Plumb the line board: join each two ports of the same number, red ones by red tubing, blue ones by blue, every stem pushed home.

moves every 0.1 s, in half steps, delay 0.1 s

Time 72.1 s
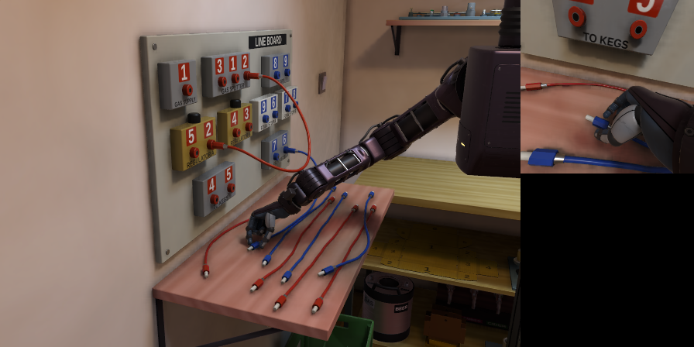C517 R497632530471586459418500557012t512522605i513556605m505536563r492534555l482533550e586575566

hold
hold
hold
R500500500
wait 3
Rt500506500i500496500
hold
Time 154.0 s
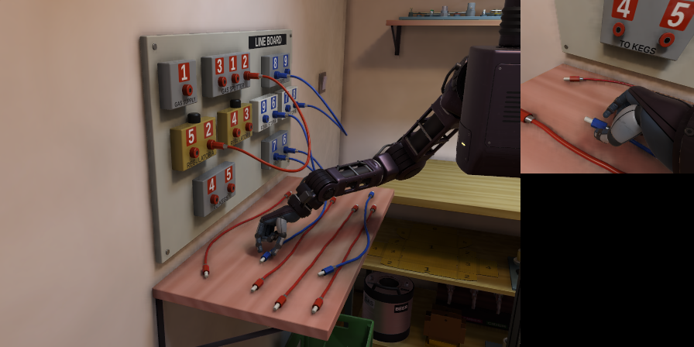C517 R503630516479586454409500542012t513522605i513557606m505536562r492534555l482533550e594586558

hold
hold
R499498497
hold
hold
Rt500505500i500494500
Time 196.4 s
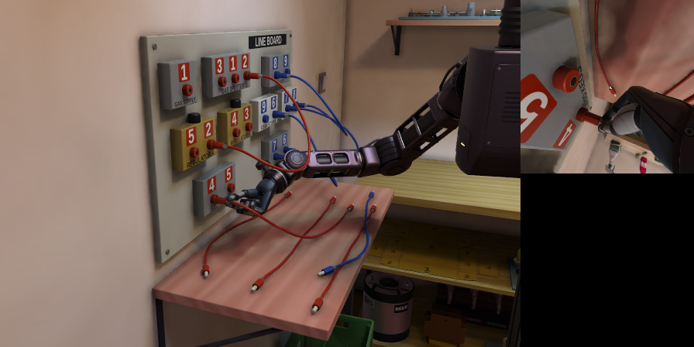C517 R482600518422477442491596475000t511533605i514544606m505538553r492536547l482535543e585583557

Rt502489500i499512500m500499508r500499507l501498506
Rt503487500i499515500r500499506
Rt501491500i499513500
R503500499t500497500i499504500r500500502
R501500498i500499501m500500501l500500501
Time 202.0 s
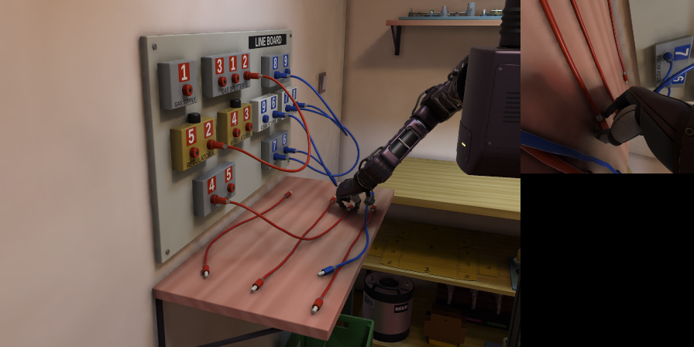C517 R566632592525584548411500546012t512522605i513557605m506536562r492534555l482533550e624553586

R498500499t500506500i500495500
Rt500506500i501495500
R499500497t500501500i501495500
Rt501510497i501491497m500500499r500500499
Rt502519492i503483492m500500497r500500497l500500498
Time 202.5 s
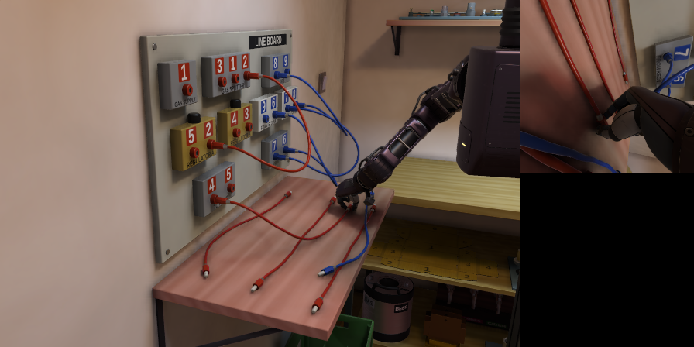C517 R566632592525584548411500546004t512527605i513551606m506536562r492534555l482533550e624553586

Rt504527488i505476488l501500498
Rm500500497
Rt503525489m500500497r500500498l501501498
Rr500500498
Rm500500497r500500498l500500498
hold
R499496497m500500497r500500498l500500498
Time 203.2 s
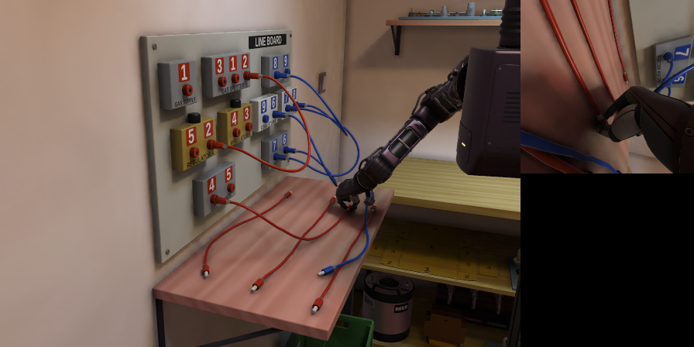C517 R566632592525584547411500546002t512529604i513550605m506537557r492534551l483533546e624553586

R499478490498498499500
R496458481496494499500
R487438462491486496500m500501498r500501498l500501499
R474428445486478496500
R458426434482470495500
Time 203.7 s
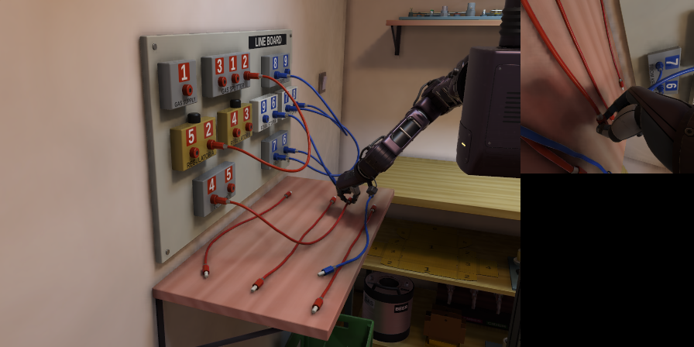C517 R564623586523586545408504540002t512529604i513550605m506537554r492534549l482534544e625548587

R445432430479468496500
R431434437475466498500
R420432447473466501500r499501499l500501499
R415434458471466505500
R413434464467466510500e474490502
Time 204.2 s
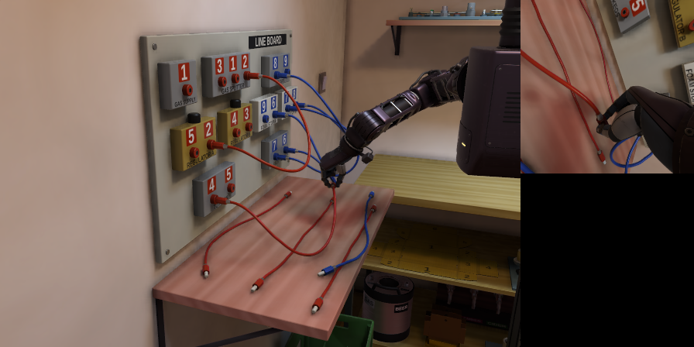C517 R548605571513594532401510510002t512529604i513550605m506538553r492535547l482535543e622543589

R412434470467466514500
R410432474465466520500
R411434475465466524500
R412436477465466532500
R413436479466468540500
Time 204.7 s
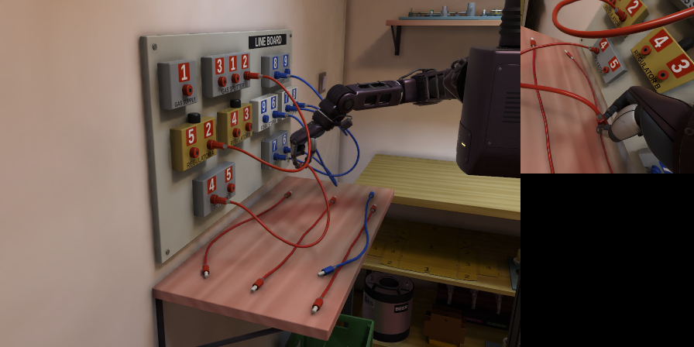C517 R524588563492600503403493478002t512529604i513550605m506538553r491536547l482535543e614543589

R419440477467470546500
R426442475471472551500
R434448473477474552500
R443452470482476556500
R456456466486476558500
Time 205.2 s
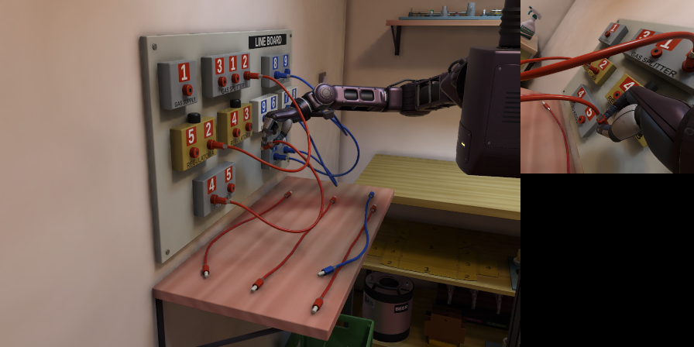C517 R503573556455585472424447462002t512529604i513550605m506538553r491536547l482535543e606550586

R484466458492478559500
R510476456496478560500
R513488466500480558500
R501496481502482552500
R483502493503486538500
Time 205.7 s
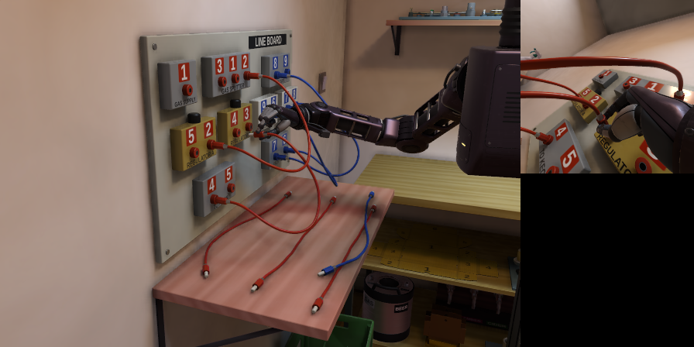C517 R500565547426552457468417455002t512529604i513550605m506538553r491536547l482535543e603572575

R474502502502490526500
R482500502501494513500
hold
hold
hold
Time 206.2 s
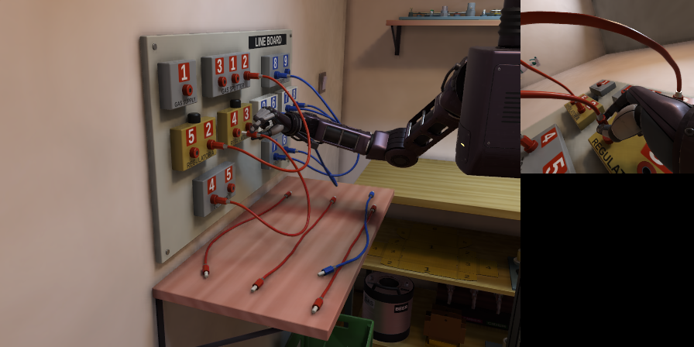C517 R496565548422540452484413453002t512529604i513550605m506538553r491536547l482535543e595579566

hold
Rt505525489r500501500
hold
hold
hold
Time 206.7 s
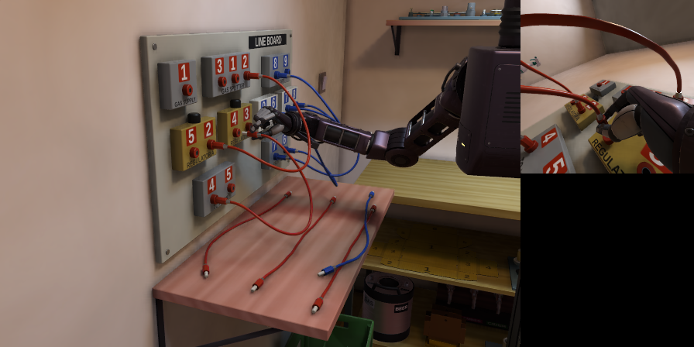C517 R496565548422540452484413453002t513529604i513550605m506538553r491536547l482535543e595579566

R495498497499498497500
R491498496499498494500
R488498499
R490500501499498497500
R492500502
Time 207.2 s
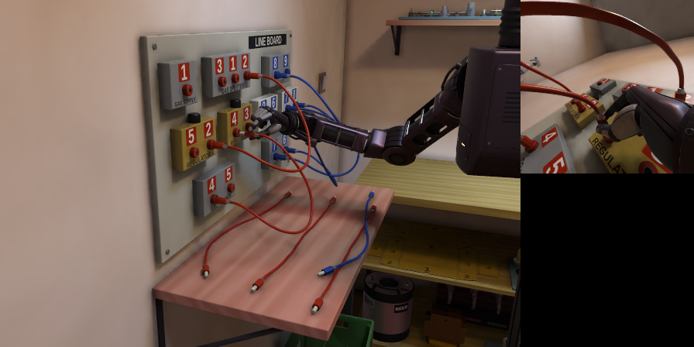C517 R494565548424542451482413453002t513529604i513550605m506538553r491536547l482535543e593578567

R492500502500500500500
hold
hold
hold
R494500501502498504500
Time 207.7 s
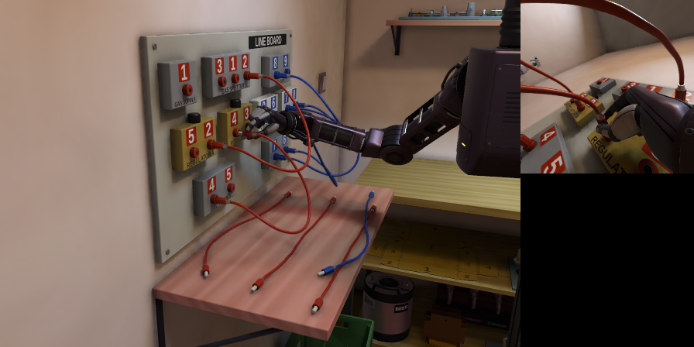C517 R493565548424542450483413453002t513529604i513550605m506538553r491536547l482535543e591578566

R489500502503496507500
R485502504503496509500
R484504506504496508500t501525489
R485504504
hold
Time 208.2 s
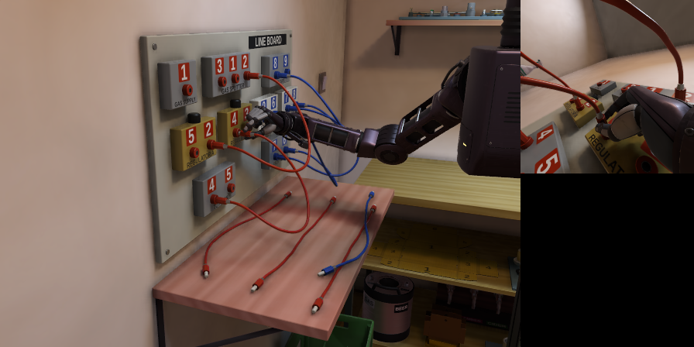C517 R491565549423539449490414450002t515529604i513550605m506538553r491536547l482535543e587577565

R493502500500500500500
hold
hold
hold
hold
